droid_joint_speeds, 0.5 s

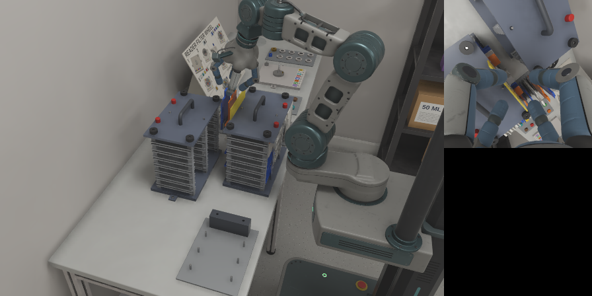R joints -7 19 -26 114 19 72 46, 489 -91 340, 29 -17 -94, 17 -96 22, 50, tips 0 -34 157, 35 0 158, 0 35 157, -34 0 157. Torso joints 577. Base. Camera 166 965 951, 25 -75 -62, -95 -32 1

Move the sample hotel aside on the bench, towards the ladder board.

[0.65, -0.21, -0.04, 0.18, -0.74, 0.45, -0.69, 0.69, 0.000, 0.000, 0.000, 0.000, 0.000, 0.000, 0.000, 0.000, 0.000, 0.000, 0.000, 0.000, 0.000, 0.000, 0.000, 0.000]
